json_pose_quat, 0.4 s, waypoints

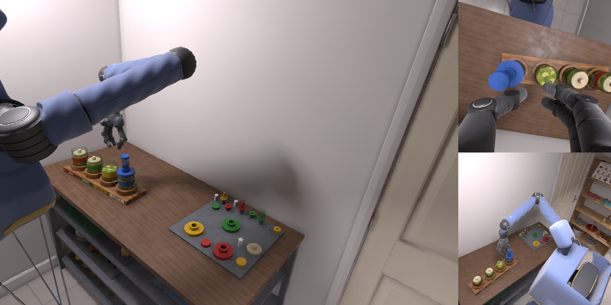R 623 36 277, 0 4 -100, 0 100 4, 28, tips 0 -26 176, 15 25 178, -15 24 178. Base. Camera -346 -1066 951, 82 38 -44, 46 -88 10
{"arm": {"position": [0.623, 0.036, 0.277], "rotation": [0.002, 0.002, 1.000, 0.019], "gripper": 0.028, "thumb": [0.000, -0.026, 0.176], "index": [0.015, 0.025, 0.178], "middle": [-0.015, 0.024, 0.178]}, "base": [0.000, 0.000, 0.000]}

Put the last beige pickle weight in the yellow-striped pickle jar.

{"arm": {"position": [0.621, -0.118, 0.288], "rotation": [-0.001, 0.002, 1.000, 0.016], "gripper": 0.027, "index": [0.015, 0.024, 0.178], "middle": [-0.015, 0.025, 0.178]}, "base": [0.000, 0.000, -0.001]}
